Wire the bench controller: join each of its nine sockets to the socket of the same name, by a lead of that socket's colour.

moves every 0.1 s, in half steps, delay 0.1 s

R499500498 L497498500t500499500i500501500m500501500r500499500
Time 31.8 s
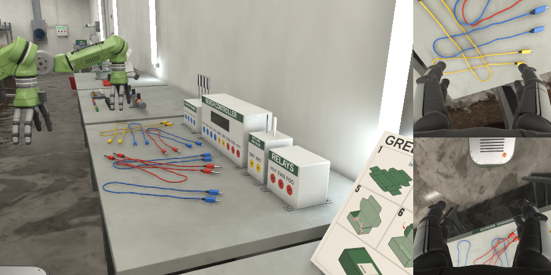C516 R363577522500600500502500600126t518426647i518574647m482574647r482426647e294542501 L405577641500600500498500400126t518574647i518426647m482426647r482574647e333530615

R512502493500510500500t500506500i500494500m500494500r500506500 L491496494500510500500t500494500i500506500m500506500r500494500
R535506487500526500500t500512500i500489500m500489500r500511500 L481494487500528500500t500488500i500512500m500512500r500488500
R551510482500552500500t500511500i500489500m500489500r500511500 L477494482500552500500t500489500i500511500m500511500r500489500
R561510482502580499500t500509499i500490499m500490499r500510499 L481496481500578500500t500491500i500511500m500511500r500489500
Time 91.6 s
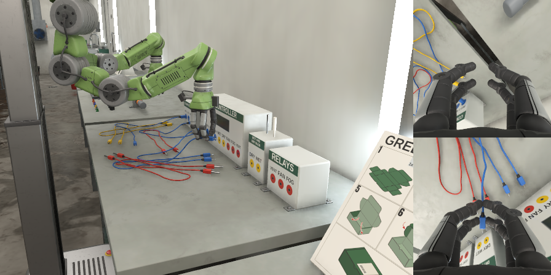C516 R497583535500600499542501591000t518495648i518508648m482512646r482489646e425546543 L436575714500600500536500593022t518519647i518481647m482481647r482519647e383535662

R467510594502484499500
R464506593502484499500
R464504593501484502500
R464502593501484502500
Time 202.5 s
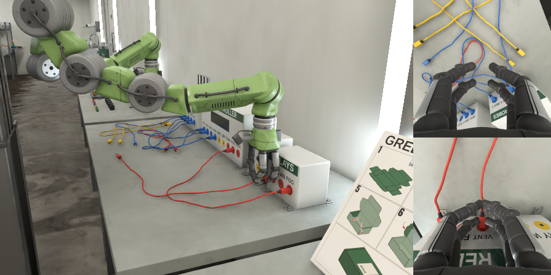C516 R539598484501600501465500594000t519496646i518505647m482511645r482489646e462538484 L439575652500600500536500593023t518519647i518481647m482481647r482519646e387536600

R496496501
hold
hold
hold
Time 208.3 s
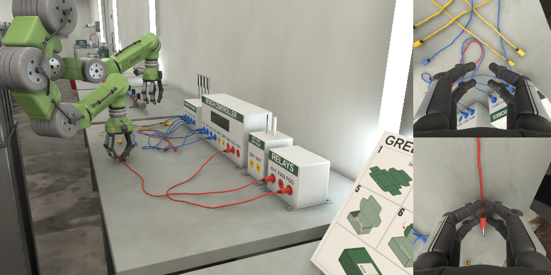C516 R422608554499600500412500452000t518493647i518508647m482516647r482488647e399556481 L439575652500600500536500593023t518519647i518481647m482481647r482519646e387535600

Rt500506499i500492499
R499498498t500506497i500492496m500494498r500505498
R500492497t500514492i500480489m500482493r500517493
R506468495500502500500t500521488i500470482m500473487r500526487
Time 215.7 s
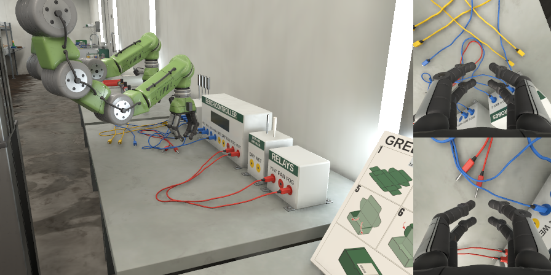C516 R477594572501600500585500553022t518481647i518519646m482519647r482481646e429555516 L439575652500600500536500593023t518519647i518481647m482481647r482519646e387536600

R464514529501536502500
R479508515503516500500
R492502503
R498500497500500500500
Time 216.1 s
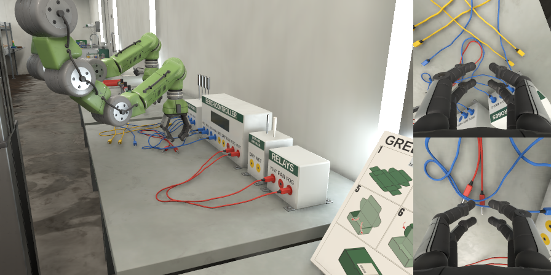C516 R471596578500600500595500532022t518481647i518519646m482519647r482481646e426557519 L439575652500600500536500593023t518519647i518481647m482481647r482519646e387536600

hold
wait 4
R498498497
hold
hold
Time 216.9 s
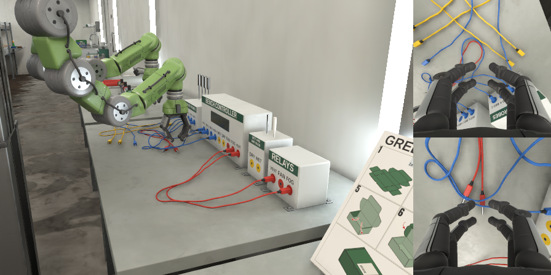C516 R471597578500600500595500533022t518481647i518519646m482519647r482481646e426557519 L439575652500600500536500593023t518519647i518481647m482481647r482519646e387536600

hold
R502508489529500509500t500502500i500499500m500498500r500501500
R506516481556500519500t500509497i500488496m500487496r500512496
R507518475564500523500t500502500i500498500m500498500r500502500
R506516478557500520500t500507498i500491497m500491497r500509497
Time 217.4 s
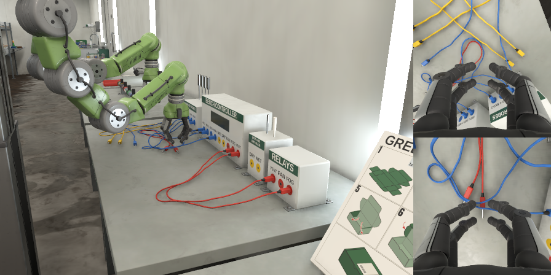C516 R471598577494598519594500533016t518484646i518516646m482516646r482484646e425562511 L439575652500600500536500593023t518519647i518481647m482481647r482519646e387536600

R502522486537502513500t500497501i500503502m500504502r500496502
R499528496
R498530501503500500500i500505502r500495502
R498524501
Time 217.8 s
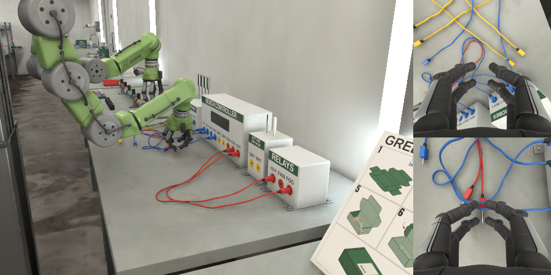C516 R472603575485588545595500532013t518485646i518514646m482514646r482485646e422567501 L439575652500600500536500593023t518519647i518481647m482481647r482519646e387536600

R499510498m500501500
hold
hold
Rm500501500
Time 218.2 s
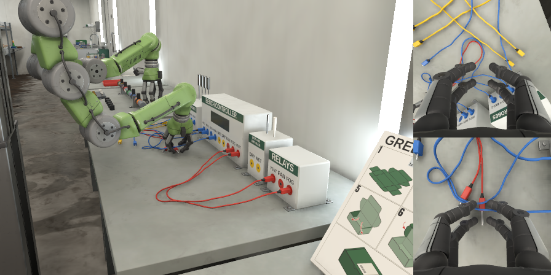C516 R472606575485588545595500532017t518483646i518516646m482516646r482484646e422568501 L439575652500600500536500593023t518519647i518481647m482481647r482519646e387536600

Rt500502500i500497500m500498500r500502500
Rt500504500i500495500m500496500r500505500
R499498496t500504500
Rt500504500i500495500m500495500r500505500
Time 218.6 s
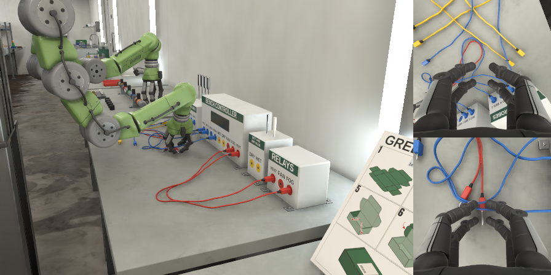C516 R472606575485588545595500532011t518486646i518513647m482514646r482486646e422568501 L439575652500600500536500593023t518519647i518481647m482481647r482519646e387536600

Rt500504500i500495500m500495500r500505500
Rt500504500i500495500m500495500r500505500
Rt500504500i500495500m500495500r500505500
Rt500504500i500495500m500500499r500500499
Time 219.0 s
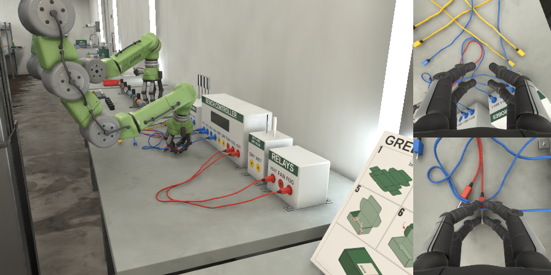C516 R472606575485588545595500532001t518491646i518508647m482509647r482491647e422568501 L439575652500600500536500593023t518519647i518481647m482481647r482519646e387536600

R501498494i500499500m500498499r500502499
R511496477500498500500t500505498i500492496m500491496r500509496
R520492456500494500500t500506497i500490495m500489496r500511496
R526494441500494500500t500506497i500489495m500490496r500510496
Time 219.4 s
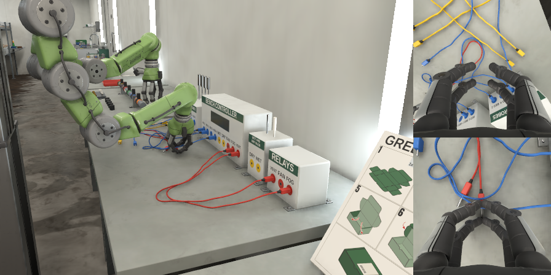C516 R473605572484588544594500533000t518494646i518506647m482505645r482495645e422568500 L439575652500600500536500593023t518519647i518481647m482481647r482519646e387536600

R528500437500494500500t500507497i500488495m500490496r500510496e515506487 Le501498502
R528504443500494500500t500508496i500487494m500489495r500511495
R523502454500494500500t500509496i500486493m500487494r500513494
R513500473t500510495i500485492m500485493r500515493
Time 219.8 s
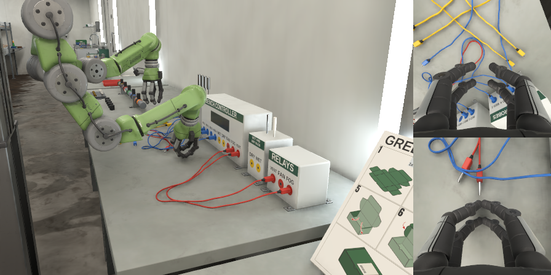C516 R479605560482588544593500537000t518494646i518505646m482505646r482494646e424569497 L439575652500600500536500593023t518519647i518481647m482481647r482519646e387536600

Ri500484491m500484492r500516492
Rt500504498i500492497m500493497r500507497
Rt500501499i500496499m500497499r500503499
R495500504496500498500i500497499
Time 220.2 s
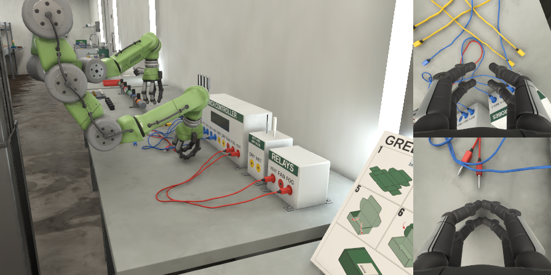C516 R480606558482588544592500539000t518493646i518505646m482506646r482494646e425568497 L439575652500600500536500593023t518519647i518481647m482481647r482519646e387535600

R485502523476502490500t500498499i500501499m500501499r500499499
R474506546453506483500t500492500i500509500m500508500r500492500
R469506560439510478500t500488500i500514500m500513500r500487500
R469506560441510476500m500513501r500487501
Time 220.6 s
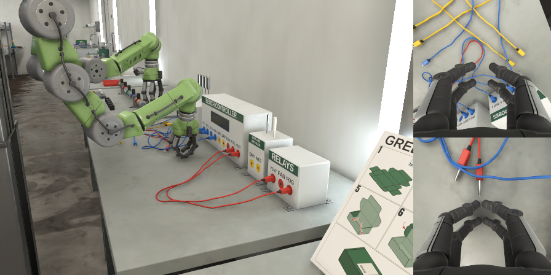C516 R477607563490597522593501536006t518487646i518510646m482510646r482490646e425567502 L439575652500600500536500593023t518519647i518481647m482481647r482519646e387535599

R475504548463506483500r500493501
R484500532m500503500
R490498517
R493498510t500501500m500499500r500501500
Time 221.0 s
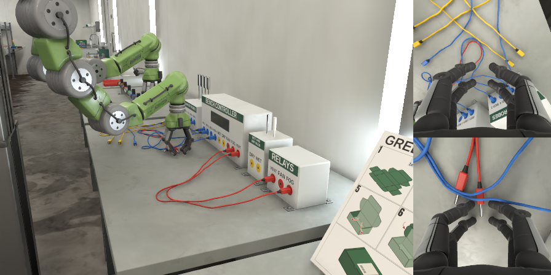C516 R473608573500600500595500532023t518480646i518519647m482520646r482480647e425563514 L439575653500600500536500593023t518519647i518481647m482481647r482519646e387535600

R495498506
Ri500499500
hold
hold
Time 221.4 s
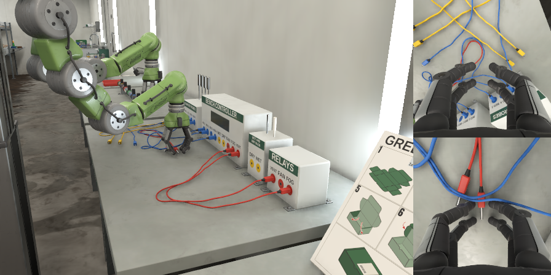C516 R472608574500600500595500532022t518481646i518519647m482519646r482481647e425563515 L439575652500600500536500593023t518519647i518481647m482481647r482519646e387535599

hold
hold
hold
hold
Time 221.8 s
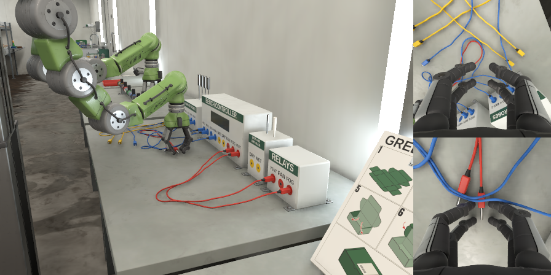C516 R472608574500600500595500532022t518481646i518519647m482519646r482481647e425563515 L439575652500600500536500593023t518519647i518481647m482481647r482519646e387535599

Rt500504501i500495500m500496500r500505500
R499500496
Rt500504500i500495500m500496500r500506500
Rt500504500i500496500m500495500
R499498498t500504498i500495498m500496498r500505498
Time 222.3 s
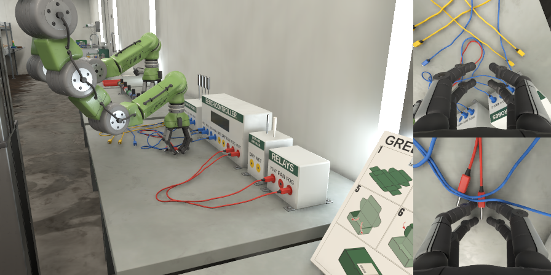C516 R472608574500600500595500532014t518485647i518515647m482516646r482486647e425563515 L439575652500600500536500593023t518519647i518481647m482481647r482519646e387535599

Rt500511496i500486494m500486495r500514494
Rt500518492i500476488m500478489r500523488
R501498494t500520490i500472485m500477488r500524487
R510496476500498500500t500518491i500473486m500481490r500519489
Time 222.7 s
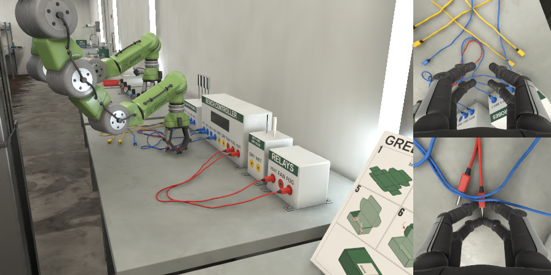C516 R472608574500600500595500532007t518489646i518512646m482506643r482495643e425563515 L439575652500600500536500593023t518519647i518481647m482481647r482519646e387535599

R519496454500496500500t500516492i500475488m500483491r500517491
R525498440500494500500t500515493i500478489m500485492r500515492
R527500436500494500500t500513494i500480491m500487494r500513494
R526500444500494500500t500512495i500481492m500489495r500511495
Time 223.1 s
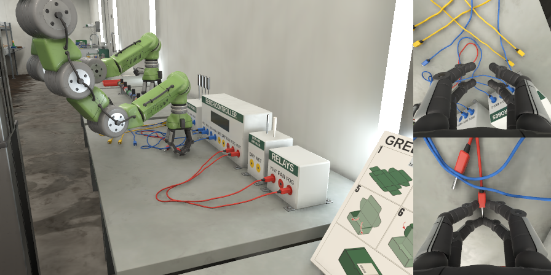C516 R476608566500600500594500535007t518489646i518512646m482506644r482495644e425564511 L439575652500600500536500593023t518519647i518481647m482481647r482519646e387535599

R520500456t500511495i500483492m500490495r500510495
R511500475t500510496i500484494m500492496r500508496
R502498489t500509496i500486494m500494497r500506497
Rt500508497i500488495m500495498r500505498
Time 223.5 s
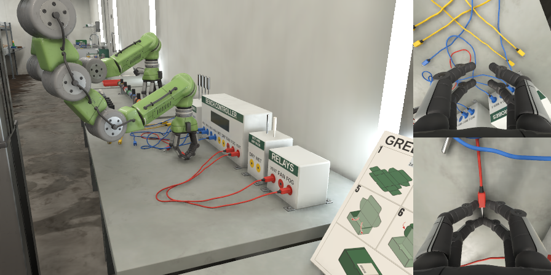C516 R480608557500600501593500537008t518489646i518512646m482506644r482495644e425565507 L439575652500600500536500593023t518519647i518481647m482481647r482519646e387535600

Rt500507498i500489496m500497499r500503499
Ri500490496m500498499r500502499
Rt500506497i500492497m500500499r500501499
Rt500504498i500495498m500501500r500499500
